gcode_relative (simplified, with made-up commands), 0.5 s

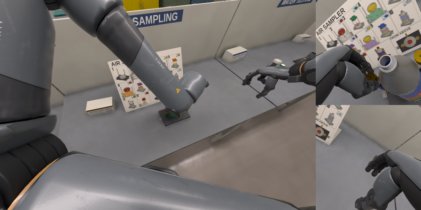R 540 -342 238, 1 0 -100, 93 37 1, 65, tips 17 6 123, 27 88 125, 6 88 125, -13 41 67. L 443 30 171, 0 0 -100, -70 -72 0, 14, tips 23 -31 123, 25 -65 125, 6 -59 123, -13 -41 60. Base. Camera 120 15 584, 57 12 -81, 20 -98 0

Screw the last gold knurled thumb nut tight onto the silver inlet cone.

T1 G91 G1 X0.0 Y0.0 Z0.0 A0.0 B0.0 C0.0 S65.5
T2 G91 G1 X-0.4 Y0.1 Z-0.3 A0.2 B0.1 C-24.0 S0.0
T2 M100 (thumb) -1.2 -1.5 -0.6
T2 M100 (index) 0.0 0.9 -0.4
T2 M100 (ring) -0.1 -1.4 -2.5
